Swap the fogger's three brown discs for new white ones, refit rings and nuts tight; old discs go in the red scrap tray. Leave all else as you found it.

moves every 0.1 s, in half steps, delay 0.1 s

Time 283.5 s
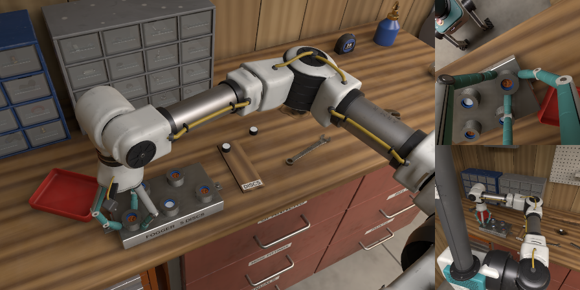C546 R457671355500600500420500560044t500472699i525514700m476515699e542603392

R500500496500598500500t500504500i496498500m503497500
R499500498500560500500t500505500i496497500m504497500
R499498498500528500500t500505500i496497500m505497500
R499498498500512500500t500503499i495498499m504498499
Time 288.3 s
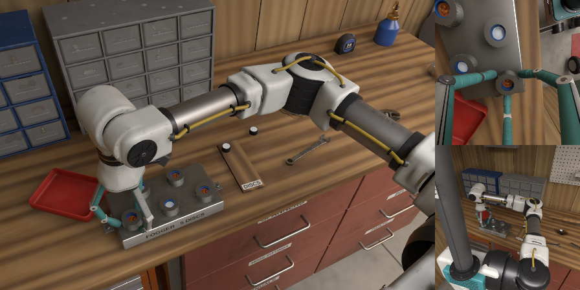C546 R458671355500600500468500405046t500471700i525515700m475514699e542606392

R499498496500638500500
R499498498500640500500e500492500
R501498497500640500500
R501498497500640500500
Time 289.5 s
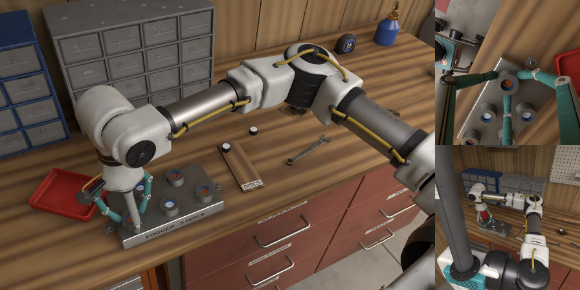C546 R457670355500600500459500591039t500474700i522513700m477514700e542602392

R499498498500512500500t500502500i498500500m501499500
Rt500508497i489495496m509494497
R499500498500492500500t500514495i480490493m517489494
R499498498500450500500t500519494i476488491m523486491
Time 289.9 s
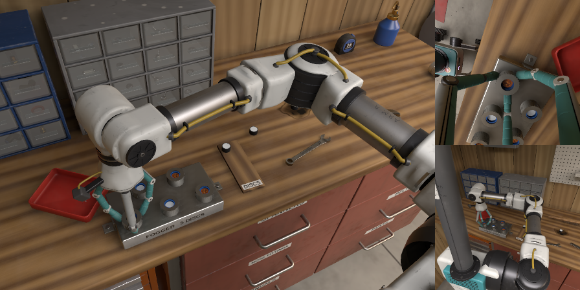C546 R458671355500600500467500594036t500476699i521511699m478513699e542602392

R499498498500406500500m523487492e500506500
R499498498500374500500m524489492
R499498498500362500500i478487492
R499498498500358500500
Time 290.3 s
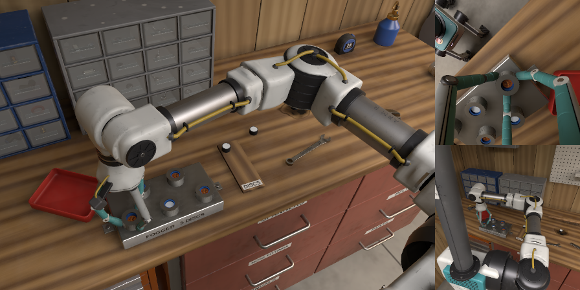C546 R458671355500600500422500563035t500477699i520512699m478512699e542602392

R499498498500358500500e500508500
R499496498501358502500
R499496498501358502500
R499498498500358500500
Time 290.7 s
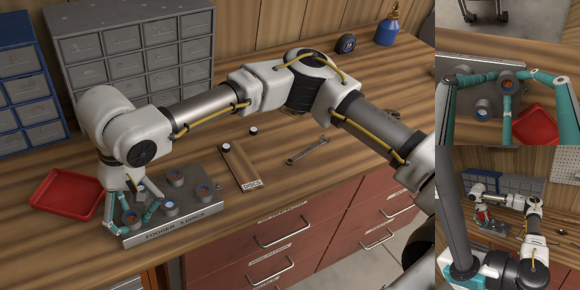C546 R458670355500600500402500483035t500477699i521511699m479512699e542604392

R499498498502358499500e497506499
R499498496502358499500
R499496496502358499500
R499498496500358500500e497506499
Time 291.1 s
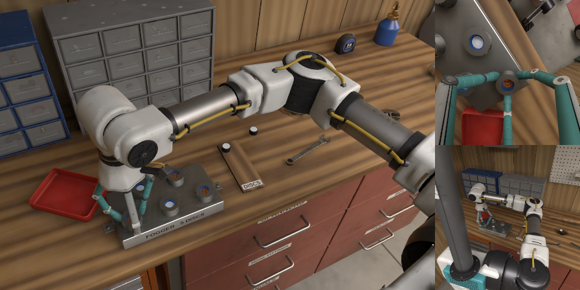C546 R458670355500600500449500414035t500477699i521511699m479512699e542606392

R499498496500358500500
R499498496500358500500
R499498496500358500500
R499498496500358500500e500504500
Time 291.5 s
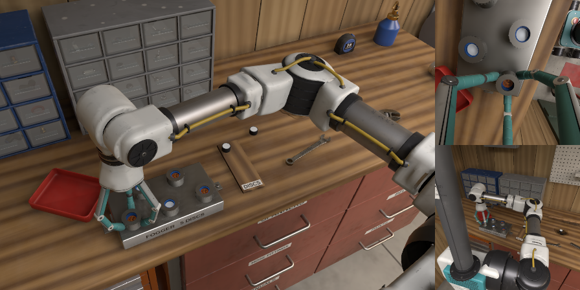C546 R458670355500600500531500405035t500477699i521511699m479512699e542607392

R499498496500358500500
R500498496502358499500
R500498496502358499500
R500498496500358500500e500502500
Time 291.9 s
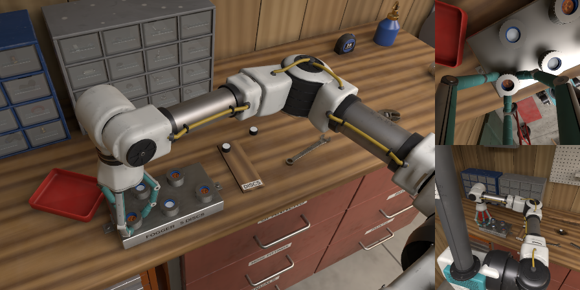C546 R457670355500600500592500461035t500477699i521511699m479512699e541608392

R500498496500364500500
R501498497500404500500t500517495i477488492m524489492
hold
R501498497500484500500
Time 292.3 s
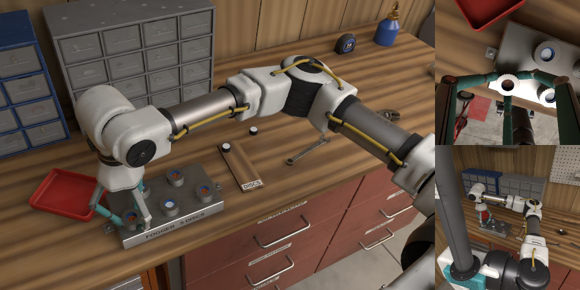C546 R457670355500600500595500531035t500477699i521511699m479513699e541608392

hold
hold
R501498497500504500500t500513496i482491494m518492494
R501498497500514500500t500504499i494497499m506497499
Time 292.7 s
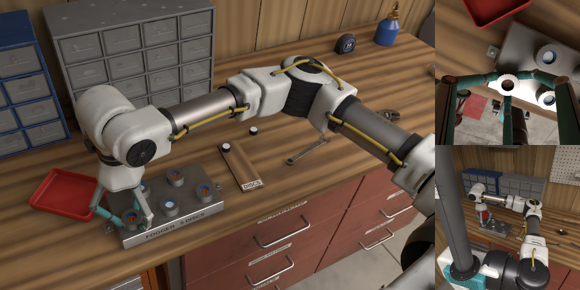C546 R457670355500600500594500534035t500477699i521511699m479513699e541608392

R501498497500552500500t500499500i501500500m499500500
R499498498500594500500t500499500i501501500m499500500
R499498498500624500500t500499500m498501500e500494500
R499498498500636500500t500498500i501502500m498501500
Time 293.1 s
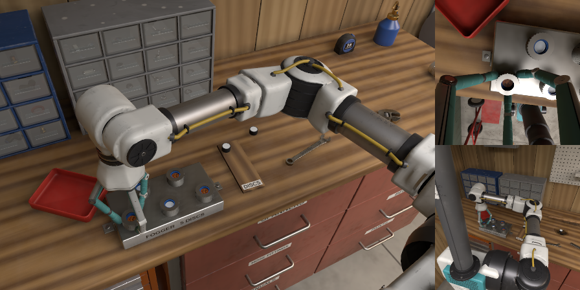C546 R458670355500600500600500499039t500474699i523512699m478514699e541608392

R499498498502638499500t500498500m498501500
R500498496502640499500i501501500
R499498496500640500500t500499500i501501500m499500500e499494498
R499498498500638500500t500499500i501501500m499500500
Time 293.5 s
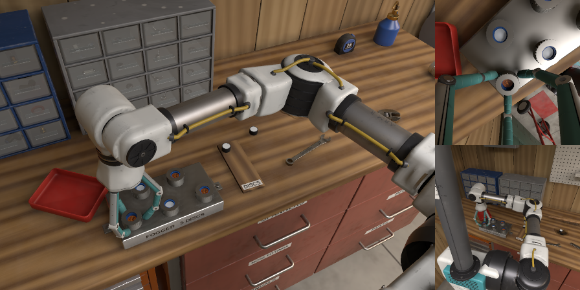C546 R458670355500600500566500425044t500472699i525513700m476515700e541607392

R499498498500638500500t500499500
R499498498500638500500t500499500
R499498496500640500500e500494500
R501498497500640500500
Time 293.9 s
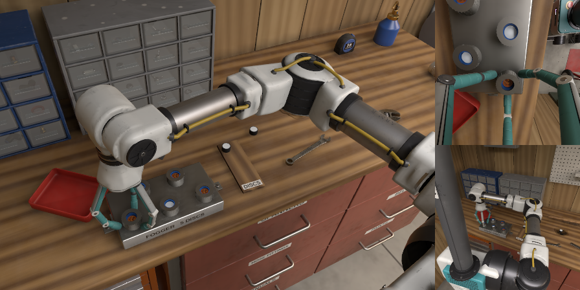C546 R457670355500600500489500401045t500471699i525514700m475515700e542607392

R501498497500640500500
R501498497500638500500
R499498496500638500500e497492497
R499498496500638500500
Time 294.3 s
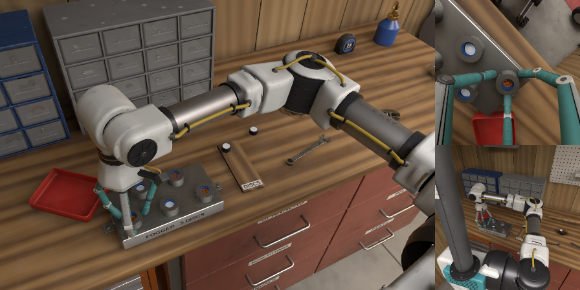C546 R458670355500600500418500442046t500471699i525514700m475515700e542606392

R499498496500640500500
R501500497500640500500e500492500
R499498498500640500500
R499498498500638500500
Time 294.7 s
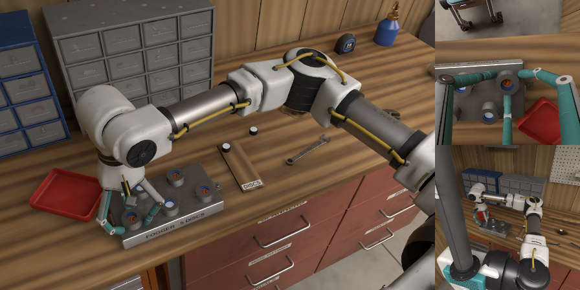C546 R458670355500600500403500522046t500471699i525514700m475515700e542604392

R499498498500638500500e502490499
R501498497500632500500t500502500i497499500m502498500
R501498497500600500500t500504500i495498500m504497500
R500498496500562500500t500504500m504497500
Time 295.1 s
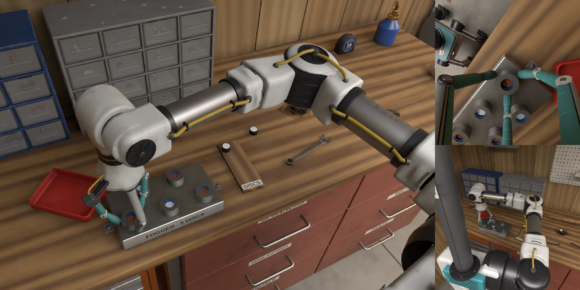C546 R458670355500600500449500586043t500472699i524514700m476514700e542602392

R499500498500528500500t500504500i496497500m505498500
R499498498500512500500t500502500i496497499m504498499
Rt500509498i487493496m513492496
R499498496500492500500t500516495i479489492m520487492
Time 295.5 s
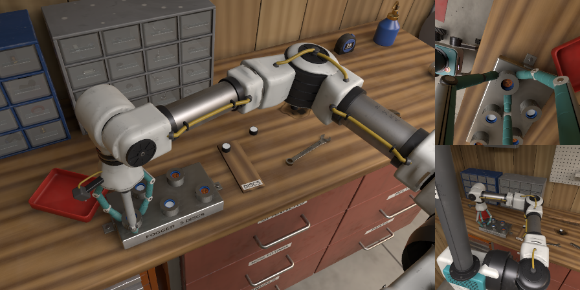C546 R458670355500600500467500594038t500474700i522512700m479513700e542601392

R499498496500450500500t500518494i476488491m522486491
R500498496500404500500i477489492e497504499
R501496497500372500500t500516495i479488492
R501496497500362500500i479487492
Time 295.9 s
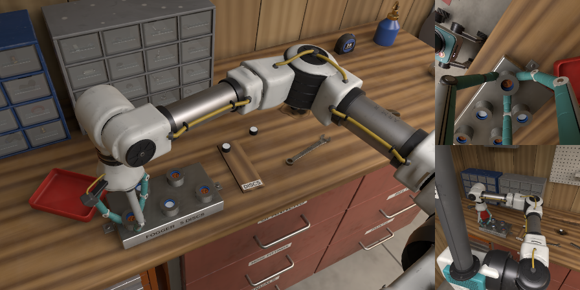C546 R457670355500600500437500577035t500476699i520512699m479512699e542602392

R499496498500360500500m523486491
R499496498500358500500e497508499
R499496498501358502500
R499496498501358502500
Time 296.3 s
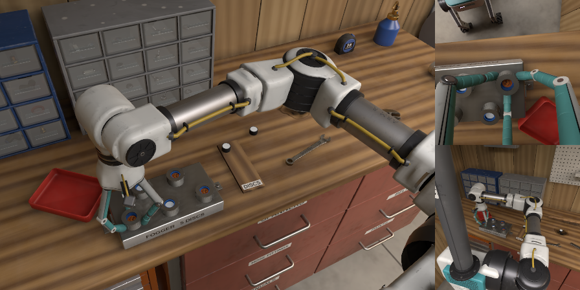C546 R458670355500600500400500504035t500476699i520512699m479512699e542604392

R499496498500358500500
R499494498502358499500e497506499
R499494498502358499500
R499494498502358499500
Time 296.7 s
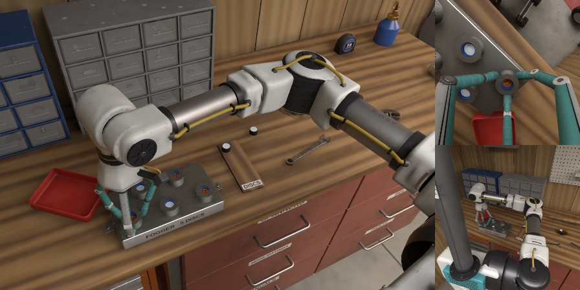C546 R458670355500600500432500427035t500476699i520512699m479512699e542606392

R499494498500358500500e497504499
R499494498500358500500
R499494498500358500500
R499494498500358500500e499502498
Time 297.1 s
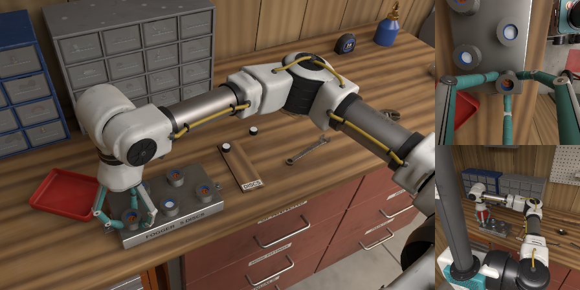C546 R458670355500600500510500401035t500476699i520512699m479512699e542606392

R499494496500358500500
R499494496501358502500
R499494496501358502500
R499492496501358502500e497502499
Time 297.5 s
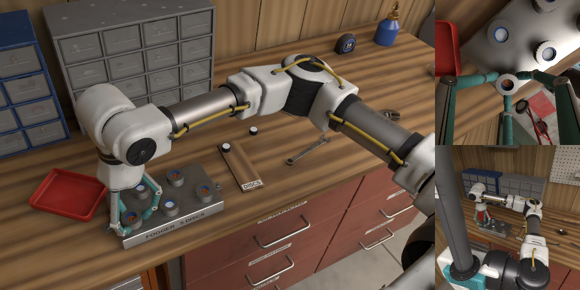C546 R458670355500600500582500443035t500476698i520512699m479512699e541607392

R499492496502358499500m522485491e497498497
R499492496502366499500e497498497
R499492496500404500500
hold
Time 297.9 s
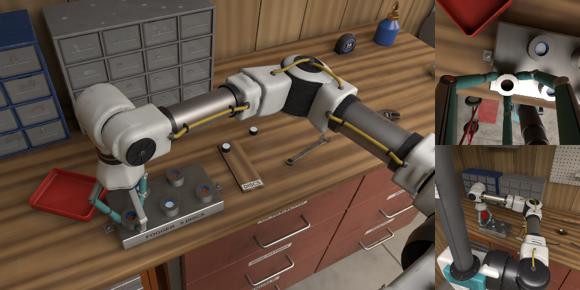C546 R457669355500600500598500521035t500476698i520512699m479512699e541608392

R501500497500484500500
hold
hold
R500480496
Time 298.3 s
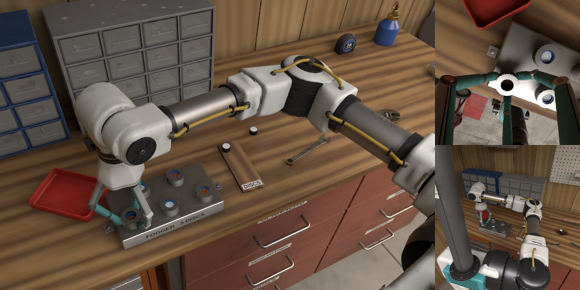C546 R458669355500600500594500534035t500476698i520512699m479512699e541608392

R500464500500504500500
R498454522500516500500
R494460552500534500500
R491472589500550500500
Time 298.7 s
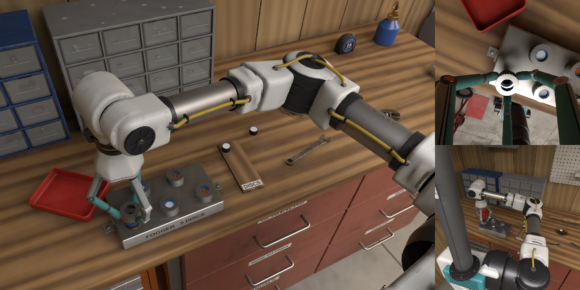C546 R457664357500600500596500529035t500476698i520512699m479512699e541606392

R488484614500562500500e518488514
R489492627500570500500e516490513
R488498629500574500500e512494508
R487506623502576499500e505502502
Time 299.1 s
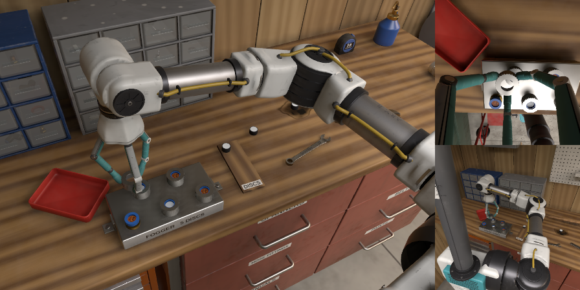C546 R455661377500600499600500492035t500476698i520512699m479512699e544603394

R490522613503574501500e498510501
R490552592503570501500e496526500
R493576571503562501500
R496582540502548499500
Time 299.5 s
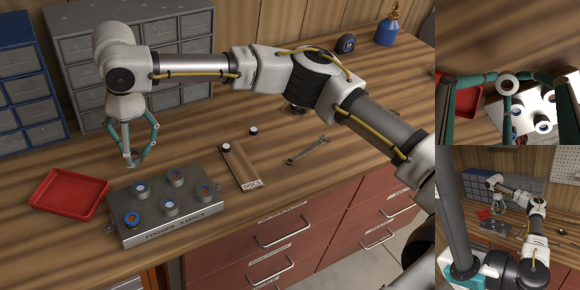C546 R453667397500600499586500450035t500476698i520512699m479512699e545604395

R498572518502532499500
R499548503
R499530498501506502500t500512497i484491495m517488494
Rt500504499i495497498m506496498
